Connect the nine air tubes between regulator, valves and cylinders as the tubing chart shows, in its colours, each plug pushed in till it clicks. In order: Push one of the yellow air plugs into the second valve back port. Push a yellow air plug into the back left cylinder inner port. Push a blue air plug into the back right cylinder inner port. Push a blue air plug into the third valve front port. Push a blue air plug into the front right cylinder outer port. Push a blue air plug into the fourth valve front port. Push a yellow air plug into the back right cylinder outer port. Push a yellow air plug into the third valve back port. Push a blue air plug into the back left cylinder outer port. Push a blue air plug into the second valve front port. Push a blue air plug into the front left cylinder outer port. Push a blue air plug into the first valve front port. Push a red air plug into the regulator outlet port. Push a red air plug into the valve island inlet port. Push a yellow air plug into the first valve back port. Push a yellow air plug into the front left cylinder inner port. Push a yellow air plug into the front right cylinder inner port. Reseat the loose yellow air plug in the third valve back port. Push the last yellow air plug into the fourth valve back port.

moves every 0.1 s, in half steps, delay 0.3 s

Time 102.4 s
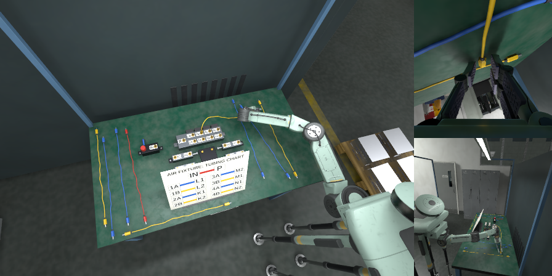C564 R600793439559565547470463588026e644731374

hold
hold
hold
hold
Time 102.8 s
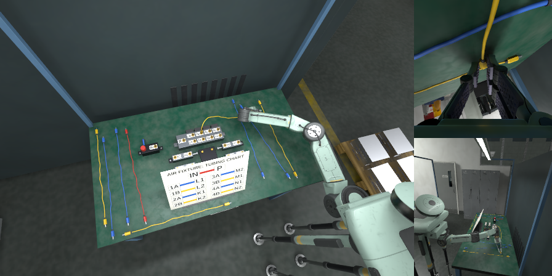C564 R600794439558566548470463588013e644731374

R500504503
hold
hold
R500494503
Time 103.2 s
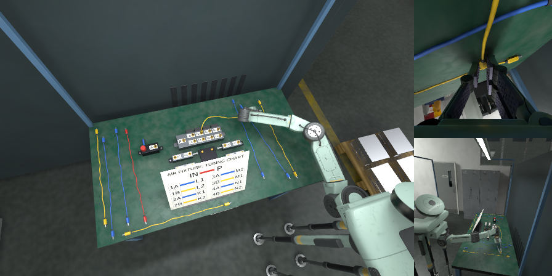C564 R600794439558566548470462588012e644731374

R500480503
R502460501
R497444497499500502500
R484424491491496511500e512456489
R468410482482490521500e519446487
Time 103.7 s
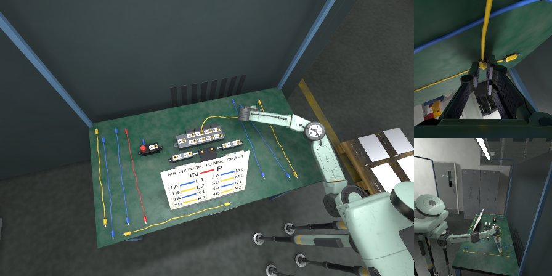C564 R600790439558566548470462588012e645729374

R449412467478488528500e513454488
R433424455477488530500e502468489
R418438448477488530500e491478486
R418448445477490530500e481484489
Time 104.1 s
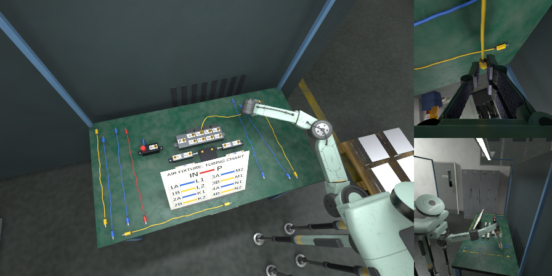C564 R594773435546578544470468590012e648720372

R414452441477490530500e476490487
R412458439477490530500e474496488
R408464438477492533500e469500489
R406468437477492533500e468502488
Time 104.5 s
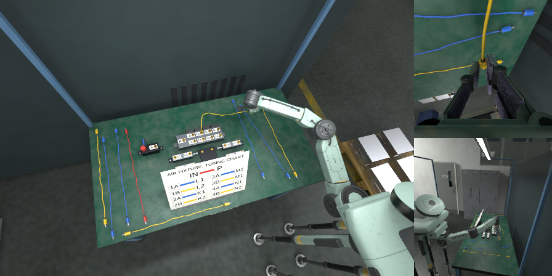C564 R577761424524592532469476592012e644716369

R406472437478494531500
R405476436478494531500
R405480433478494531500
R406484434481494531500e468510491
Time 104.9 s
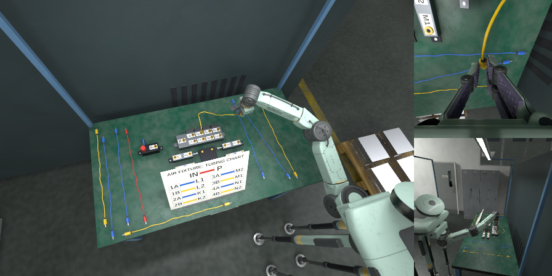C564 R557754411501599517468484593012e637717366

R403488434481496531500e469510489
R405492436482498530500e469514489
R405498433482498530500e473522492
R405504433482498530500e471526493
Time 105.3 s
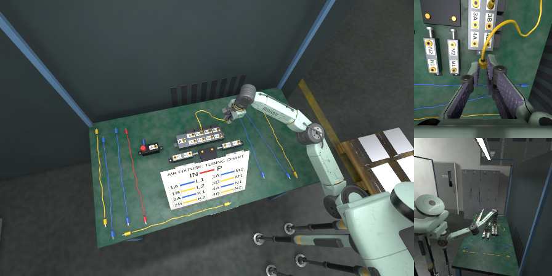C564 R537750397479598502467491594012e630719364

R405510433482498530500e474532496
R406516434482498530500e479538497
R408528436484498531500e479544503
R412542439485500529500e485552505
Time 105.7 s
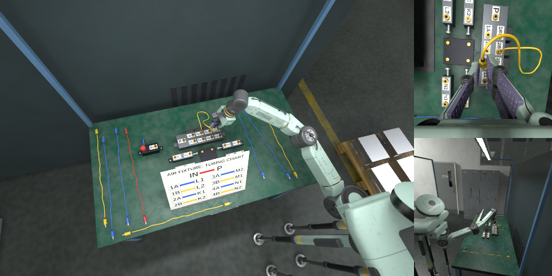C564 R518751383460591489467497594012e623724362

R423562446484500528500e492564512
R437576456485500527500
R461574474489500522500
R484560488491502516500
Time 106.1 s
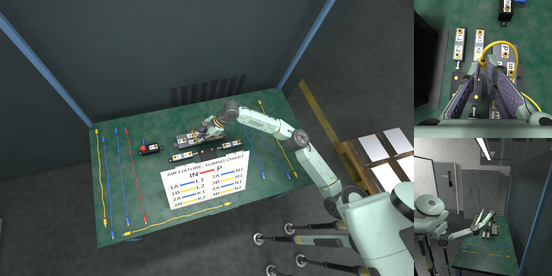C564 R499759370443579479466501594012e619734362

R497536497
R502512501497500503500
hold
hold
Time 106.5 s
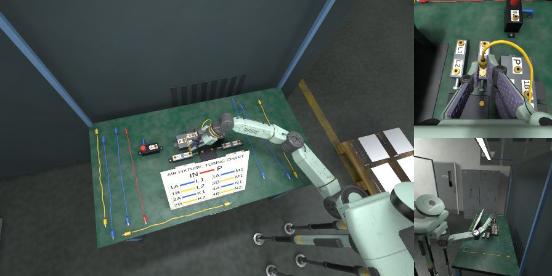C564 R494771366434571474467504594012e621746366

R500502500
hold
R500502500
R500502500
R500502500
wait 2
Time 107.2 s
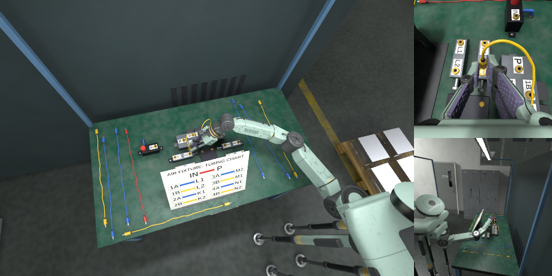C564 R494771366434570473466504594012e621746366

R501520496
R501540493502500501500
R501542496
R501528498
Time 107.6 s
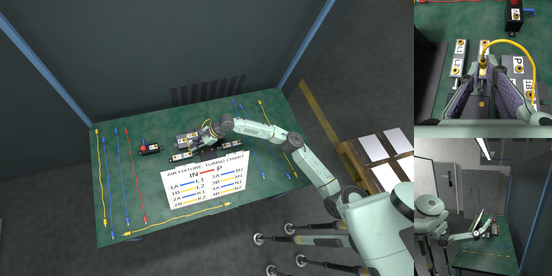C564 R494773366434571474466504594012e622747366

R503518500e505506504
R500516500e503502503
R499516502e502504501
R500518500
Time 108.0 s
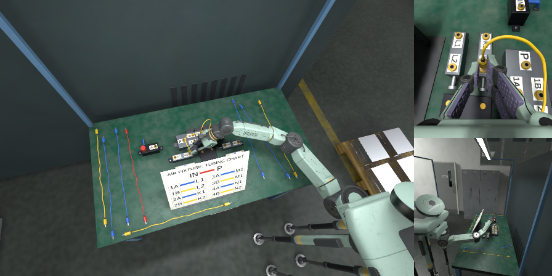C564 R494779365434570474466503594012e623751367

hold
R500510500498500499500
hold
hold
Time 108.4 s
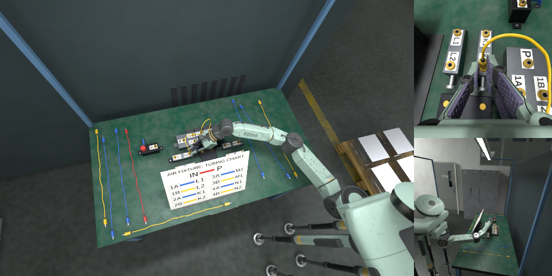C564 R494781365433570474466503594012e624752367

R500514500
R500520500
R500526500
R500530500
R498530499
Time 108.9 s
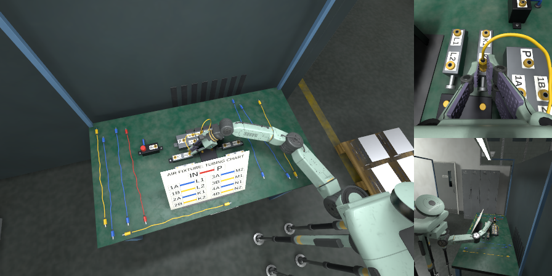C564 R494782365433569473466503594012e624753367

hold
hold
R500516500
R500508500
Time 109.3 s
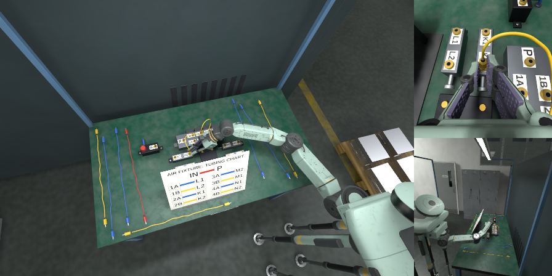C564 R494783365432568473466503594012e624754368

R500502500
R500498500
hold
R500498500
hold
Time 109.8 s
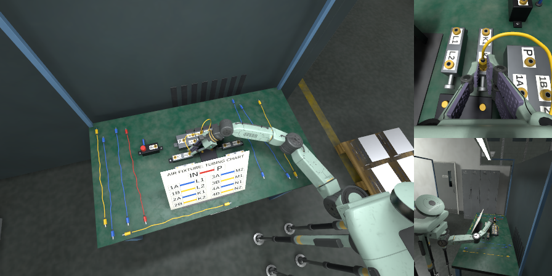C564 R494783365433570473466504594012e624753367

hold
R500498500500500500512
hold
hold
hold
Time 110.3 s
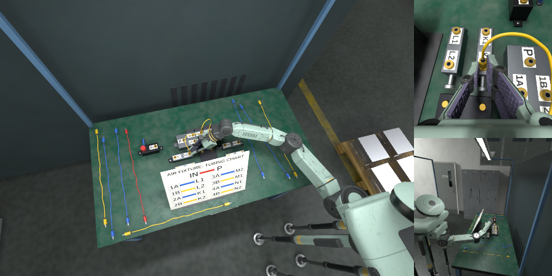C564 R494783365434570473466504594012e623753367

hold
hold
hold
hold
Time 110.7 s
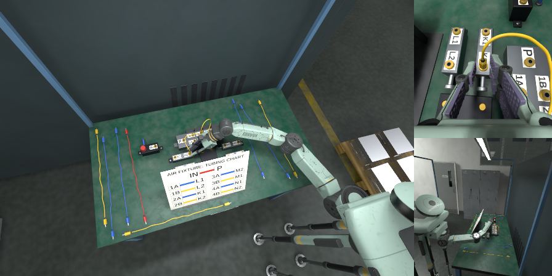C564 R494782365434570473466504594024e623753367

R510490504
R520476507500500500503
R531454513
R537442516503498500500e531466516
R526444512510486498500
R513456506515472495500
R503466500518466494500
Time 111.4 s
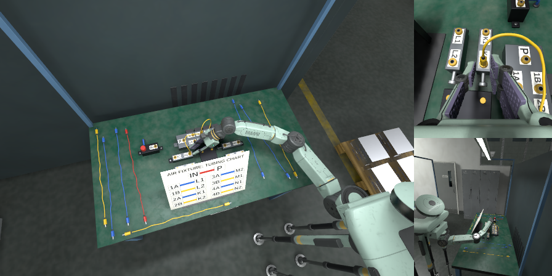C564 R498778367434570474466504594027e627751369

R507468501521466497500
R514468499523466498500
R517470499523466498500
R521476500521468500500
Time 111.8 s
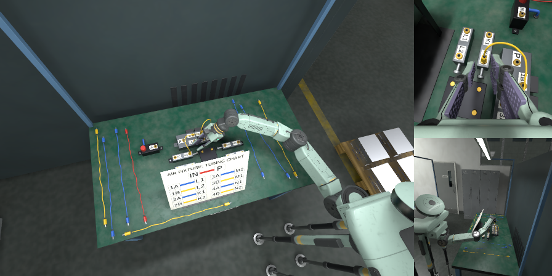C564 R502767369441575470450494586027e623742366

R524478500521468503500
R527478500521466503500
R527480497521466503500
R528484495522466506500e513484506
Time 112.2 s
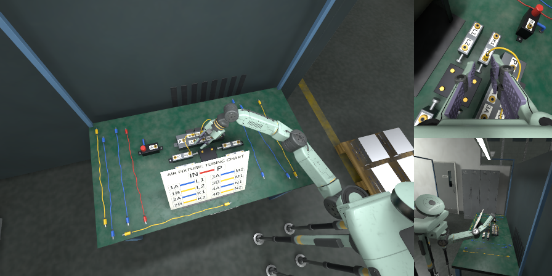C564 R506761368448580469431482570027e622738365

R531486498520466507500e525486511
R533486499519468509500
R534486498519466509500
R535492496518466510500
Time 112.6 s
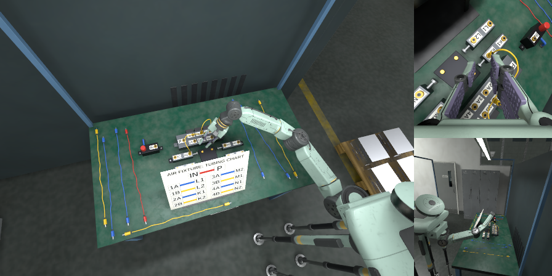C564 R512757368452583470417470547027e625735366

R535492496516466512500
R535492496515466513500
R535492496515466513500
R536494495514466515500
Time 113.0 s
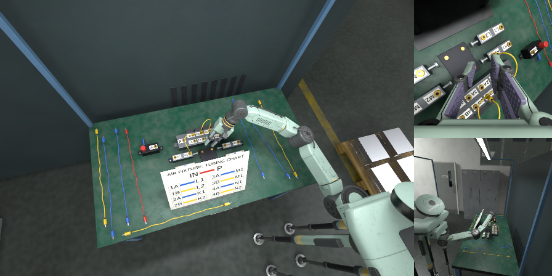C564 R519755367454583470411458521027e631736370

R538496496512466513500e537512516
R539496494511464515500e537510516
R539496494511464515500e531518513
R539498494508464515500e526526512
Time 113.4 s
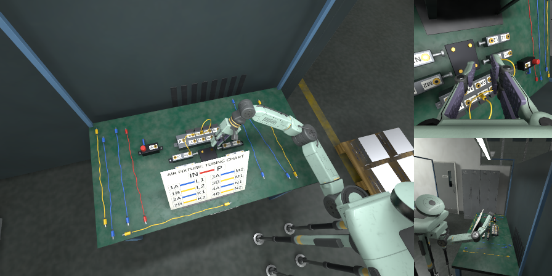C564 R526753366453582468414448494027e639739374

R541500496505464515500e529526512
R542500494505464515500e528524511
R541500493505464515500
R541502493505464515500
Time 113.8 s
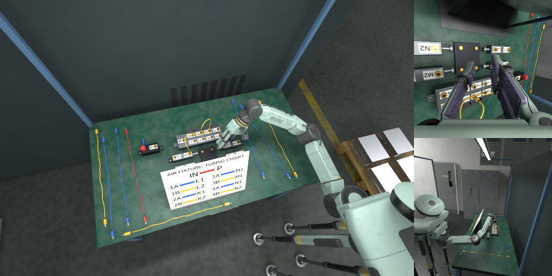C564 R535753365453579461426441469027e645743376

R541502493504464514500
R543504493504462514500
R543504493502462513500
R542506491502462513500
